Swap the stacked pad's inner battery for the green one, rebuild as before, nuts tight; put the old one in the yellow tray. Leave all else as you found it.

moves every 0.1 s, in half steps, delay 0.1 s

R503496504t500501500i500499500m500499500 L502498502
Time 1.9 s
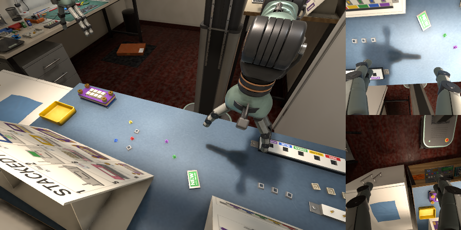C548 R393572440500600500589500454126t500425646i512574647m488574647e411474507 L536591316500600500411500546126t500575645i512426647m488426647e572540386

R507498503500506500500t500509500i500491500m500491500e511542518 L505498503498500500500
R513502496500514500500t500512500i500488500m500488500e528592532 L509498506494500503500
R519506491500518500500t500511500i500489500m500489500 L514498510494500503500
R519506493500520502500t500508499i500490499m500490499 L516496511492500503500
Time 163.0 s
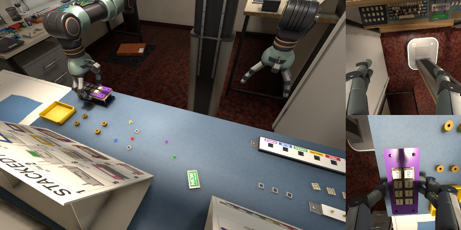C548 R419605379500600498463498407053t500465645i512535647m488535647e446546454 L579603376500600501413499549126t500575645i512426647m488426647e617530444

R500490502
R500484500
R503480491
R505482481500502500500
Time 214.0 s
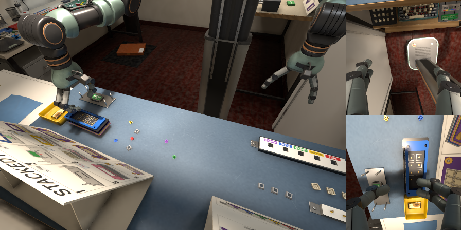C548 R421599352500600499460499408050t500466631i512533632m488533632e454542427 L596603368500600501412499548126t500575645i512426647m488426647e633530436

R504494465
hold
hold
hold
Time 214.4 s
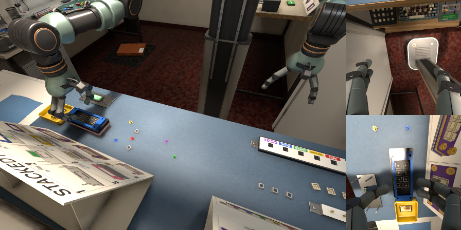C548 R421599345499600499460499408050t500466631i512533632m488533632e457541417 L596603368500600501412499548126t500575645i512426647m488426647e633530436

hold
hold
hold
hold
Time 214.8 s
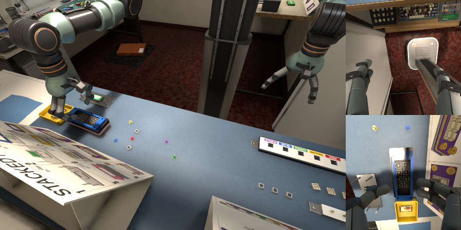C548 R421599346499600499460499408050t500466631i512533632m488533632e457541417 L596603368500600501412499548126t500575645i512426647m488426647e633530436

hold
R500522502
R498546500
R500546500
R500532500
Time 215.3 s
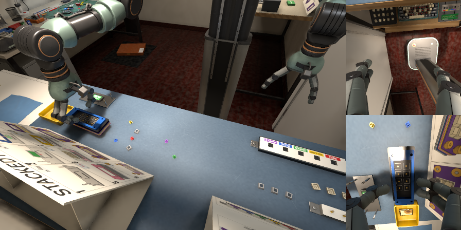C548 R421604346499600499460499408050t500466631i512533632m488533632e457541417 L596603368500600501412499548126t500575645i512426647m488426647e633530436

R502516502
R503502504
hold
hold
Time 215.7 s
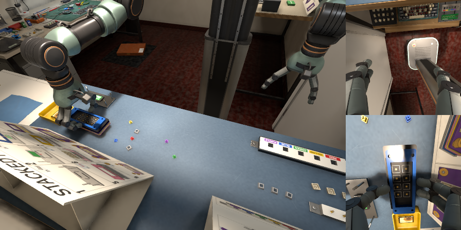C548 R421609345499600499460499408050t500466631i512533632m488533632e458541416 L596603368500600501412499548126t500575645i512426647m488426647e633530436

Rt500505499i500496499m500496499
Rm500495499
Ri500496499
Rt500499499i500501499m500501499
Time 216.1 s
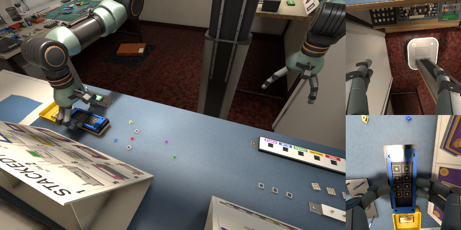C548 R421609345499600499460499408045t500468631i512531632m488530631e458541416 L596603368500600501412499548126t500575645i512426647m488426647e633530436

Rt500501498i500499499m500500499
Rt500502498m500499499
Rt500503499i500498499m500498499
Rt500504499i500496499m500496499
hold
R500500502
Rt500504499
R500498502t500505499
R500488502i500496499m500496499
R501478504
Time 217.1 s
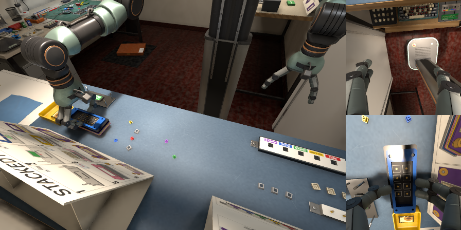C548 R421608345499600499460499408043t500469629i512529630m488529630e458541416 L596603368500600501412499548126t500575645i512426647m488426647e633530436

R500472510
R499474518
R500484535
R499494551
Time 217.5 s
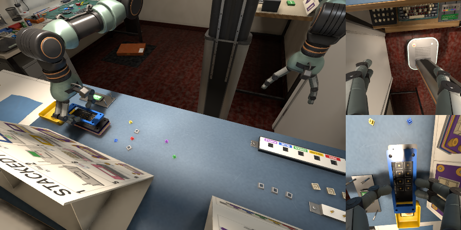C548 R421603347499600499460499408043t500469630i512529630m488529630e457542419 L596603368500600501412499548126t500575645i512426647m488426647e633530436

R496498570500498500500
R497498584
R497498588500498500500
R497498586
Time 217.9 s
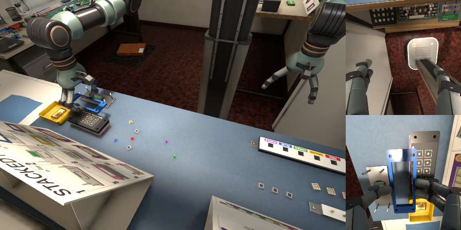C548 R420603361499600499461499408043t500469630i512529630m488529630e454542434 L596603368500600501412499548126t500575645i512426647m488426647e633530436

R498500569500498500500
R497502551
R498510533
R501518516
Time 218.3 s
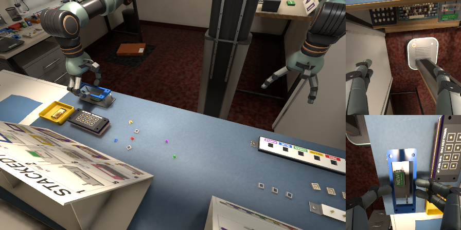C548 R419603377499600499462498407043t500469630i512529630m488529630e449538451 L596602368500600501412499548126t500575645i512426647m488426647e633530436

R501514504
hold
hold
hold
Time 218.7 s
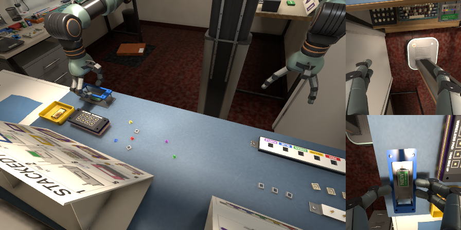C548 R419606379499600499462499407043t500469630i512529630m488529630e449538452 L596602368500600501412499548126t500575645i512426647m488426647e633530436

R502500502
hold
R500502502
hold
R502500500
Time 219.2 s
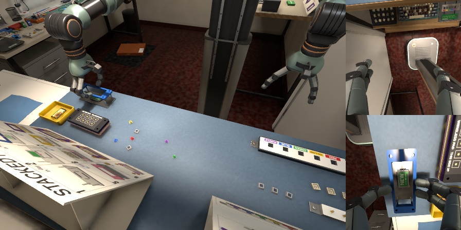C548 R419607379499600499462499407043t500469630i512529630m488529630e449538452 L596602368500600501412499548126t500575645i512426647m488426647e633530436

R502502500
R502506500
R500508500
R500506502
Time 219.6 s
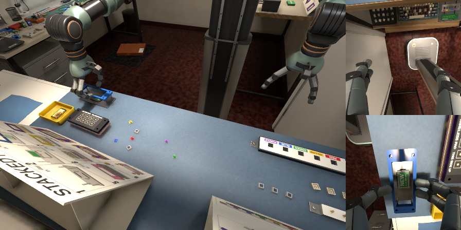C548 R419608379499600499462499407043t500469630i512529630m488529630e450539452 L596602368500600501412499548126t500575645i512426647m488426647e633530436

R502502502
R502500502
hold
hold
R500512500
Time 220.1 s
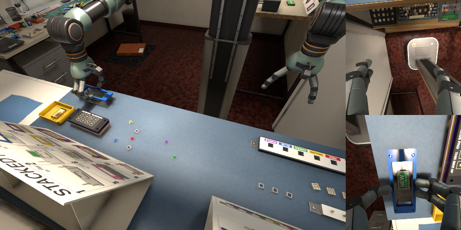C548 R419609379499600499462499407043t500469630i512529630m488529630e450539452 L596602368500600501412499548126t500575645i512426647m488426647e633530436

R500526500
R502528502
R502524502
R502514502
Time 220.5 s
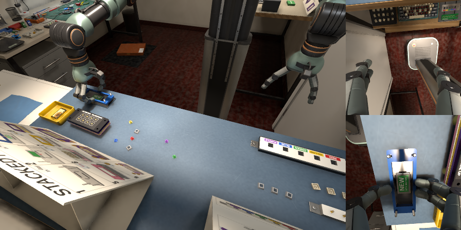C548 R419613379499600499462499407043t500469630i512529630m488529630e452540450 L596602368500600501412499548126t500575645i512426647m488426647e633530436

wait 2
Ri500497499m500497499
Rt500501500i500499500m500499500
Rt500499500i500501500m500501500
Rt500497500i500502500m500502500
Rt500496501i500504502m500504502
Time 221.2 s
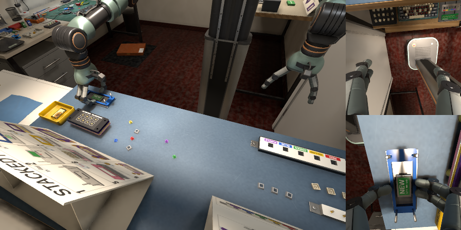C548 R419615379499600499462499407043t500469630i512530630m488530630e452541450 L596602368500600501412499548126t500575645i512426647m488426647e633530436

Rt500496502m500503502
hold
Rt500499501
hold
Rt500501500
hold
R500494500
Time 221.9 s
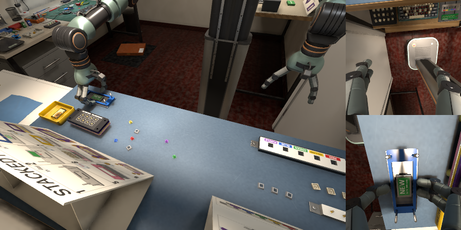C548 R419615379499600499462499407050t500465632i512533632m488533632e453541450 L596602368500600501412499548126t500575645i512426647m488426647e633530436

R500470500
R500444500
R502436502
R502438502
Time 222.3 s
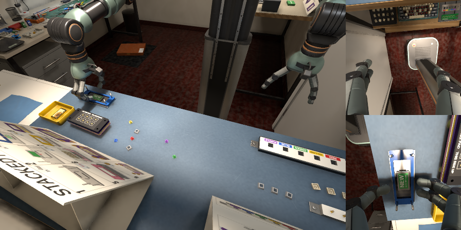C548 R419607379499600499462498407050t500466632i512533632m488533632e450539452 L596602368500600501412499548126t500575645i512426647m488426647e633530436

R500462502
hold
hold
hold
hold
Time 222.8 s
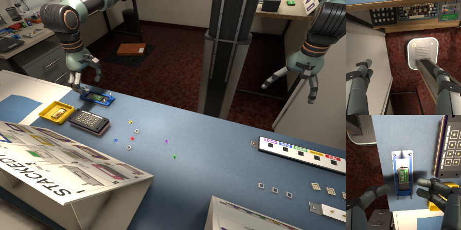C548 R419601379499600499462499407050t500466632i512533632m488533632e446536454 L596602368500600501412499548126t500575645i512426647m488426647e633530436

R502498500t500495505i500505505m500505505
Rt500484511i500518512m500518512
Rt500473514i500527514m500527514
Rt500469510i500530510m500531510
Rm500520504
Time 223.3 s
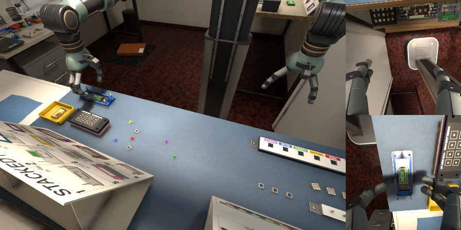C548 R419601379499600499462499407081t500451642i512550643m488549643e446537454 L596602368500600501412499548126t500575645i512426647m488426647e633530436

Rt500484500i500514500m500514500
hold
Rt500496499
R502498498t500504500i500496500m500496500
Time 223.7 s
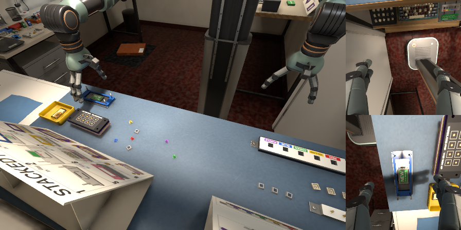C548 R419601379499600499462499407126t500426646i512573647m488573647e446537454 L596602368500600501412499548126t500575645i512426647m488426647e633530436

R504498477t500512500i500488500m500488500
R505498450
R509498425500502500500t500510499i500490499m500490499
R512496408500504500500t500507499i500489499m500489499
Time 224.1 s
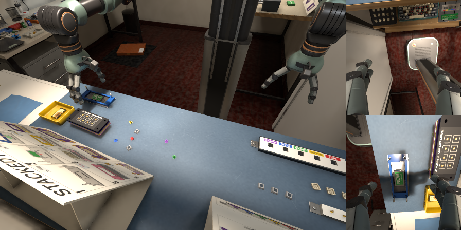C548 R419601374499600499462499407112t500435646i512564647m488563647e449539448 L596602368500600501412499548126t500575645i512426647m488426647e633530436

R513496402t500506500i500489500m500489500
R514496404498502500500t500505500i500488500m500488500
R511496423t500506500i500488500m500488500
R507496448t500507500i500495500m500495500
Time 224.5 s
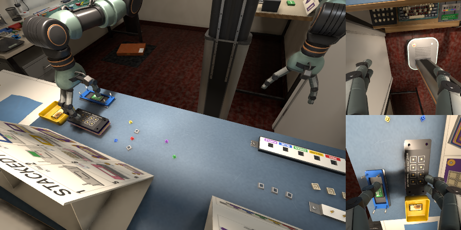C548 R422601353500600499460499408092t500442646i512551647m488551647e456543425 L596603368500600501412499548126t500575645i512426647m488426647e633530436

R504496475t500508500i500495500m500495500
Rt500509500
Rt500498500i500498500
Rt500501500i500494500m500495500
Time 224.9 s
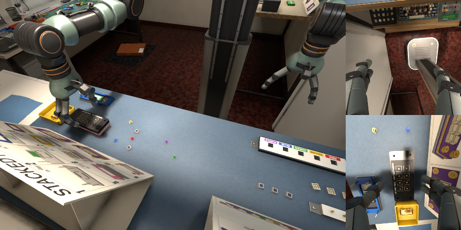C548 R423600345499600499460498408076t500451646i512544647m488544646e458542418 L596603368500600501412499548126t500575645i512426647m488426647e633530436

R502500502t500503499i500499500m500499500
hold
Rt500501500
R500498502t500503500
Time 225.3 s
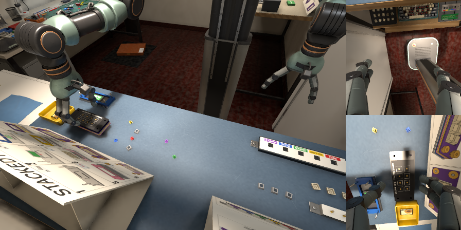C548 R423601345499600498460498408070t500454645i512541647m488541646e458542418 L596603368500600501412499548126t500575645i512426647m488426647e633530436

hold
hold
Rt500501500
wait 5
R500516502
R500534502
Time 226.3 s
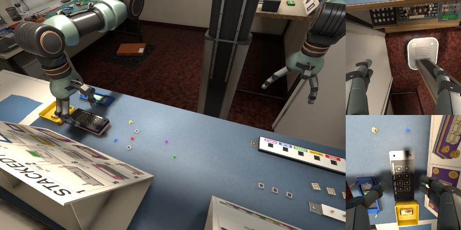C548 R423601345499600498460498408069t500456645i512542646m488542646e458542418 L596603368500600501412499548126t500575645i512426647m488426647e633530436

R500534500
R500522500500500500500
hold
R502500502
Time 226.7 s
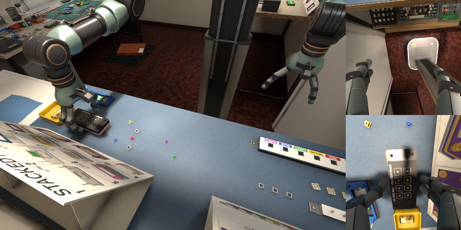C548 R423608345500600499460499408069t500456645i512542646m488542646e459542417 L596603368500600501412499548126t500575645i512426647m488426647e633530436

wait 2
Rt500504500i500496500m500496500
Rt500505500i500495500m500495500
Rt500505500i500495500m500495500
Rt500505500i500495500m500495500
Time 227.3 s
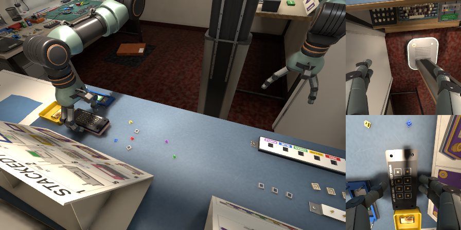C548 R423608345499600499460498408064t500459645i512540647m488540646e459542416 L596603368500600501412499548126t500575645i512426647m488426647e633530436

Rt500505500i500495500m500495500
Rt500505500i500495500m500495500
Rt500501500i500499500m500499500
Rt500504500i500498500m500498500
Rt500506499i500496499m500496499
hold
Rt500506499i500495499m500495499
hold
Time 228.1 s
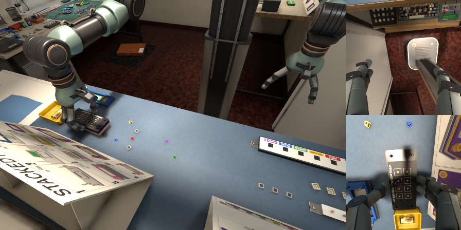C548 R423608345499600499460498408054t500464645i512535646m488535646e459542417 L596603368500600501412499548126t500575645i512426647m488426647e633530436

hold
R500492502
R500488502
R500484502
R501482504
R500478510
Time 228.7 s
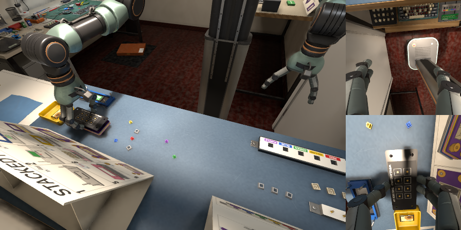C548 R423606345499600499460498408054t500464645i512535646m488535646e459542417 L596603368500600501412499548126t500575645i512426647m488426647e633530436

R500478520
R496486537
R496494556500498500500
R492498572
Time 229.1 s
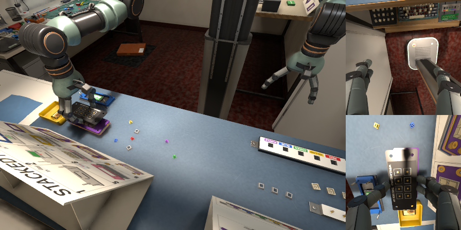C548 R422602349499600499460498408054t500464645i512535646m488535646e457543422 L596603368500600501412499548126t500575645i512426647m488426647e633530436

R493498585500498500500
R491498589
R493498585500498500500
R494498570
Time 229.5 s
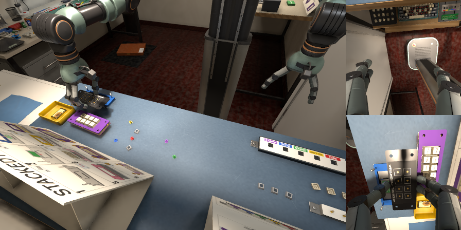C548 R420602367499600498461498408054t500464645i512535646m488535646e452542440 L596602368500600501412499548126t500575645i512426647m488426647e633530436

R495502550500498498500
R497512529
R500522514
R501516504
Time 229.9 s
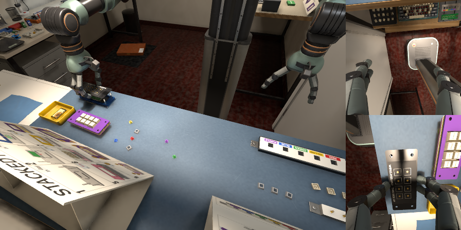C548 R419603378500600498463498407054t500464645i512535646m488535646e447537453 L596602368500600501412499548126t500575645i512426647m488426647e633530436

hold
hold
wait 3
R500500500
hold
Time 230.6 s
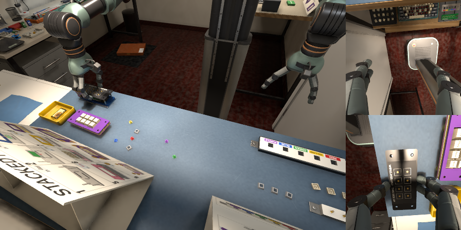C548 R419606379500600498463498407054t500464645i512535646m488535646e448538453 L596602368500600501412499548126t500575645i512426647m488426647e633530436

R502500500
R502504500
R500506500
R502506500
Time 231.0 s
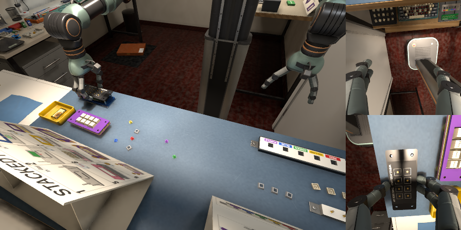C548 R419606379500600498463498407054t500464645i512535646m488535646e448538453 L596602368500600501412499548126t500575645i512426647m488426647e633530436

R502506502
R502504502
hold
hold
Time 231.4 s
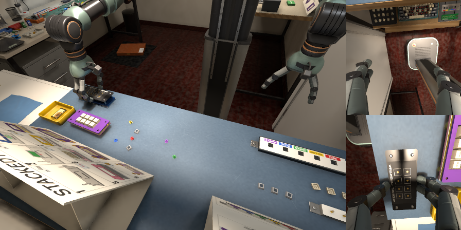C548 R419608379500600498463498407054t500464645i512535646m488535646e449538452 L596602368500600501412499548126t500575645i512426647m488426647e633530436

hold
R500508500
R500518500
R502520502
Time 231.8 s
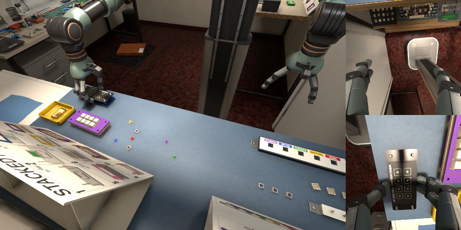C548 R419610379500600498463498407054t500464645i512535646m488535646e449539452 L596602368500600501412499548126t500575645i512426647m488426647e633530436

R502518502
hold
hold
R500498500
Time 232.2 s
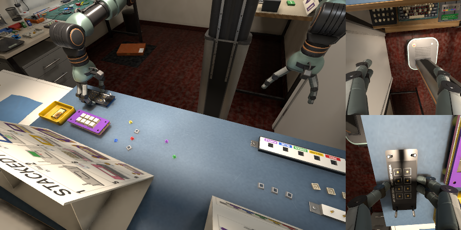C548 R419613379500600498463498407054t500464645i512535646m488535646e451540451 L596602368500600501412499548126t500575645i512426647m488426647e633530436

hold
Rt500505499i500497500m500497500
Rt500502500i500499500m500499500
Rt500499500i500501500m500501500
Rt500498500i500502500m500502500
Rt500496500i500503500m500503500
Rt500495500i500504500m500504500
Rt500495500i500505500m500505500
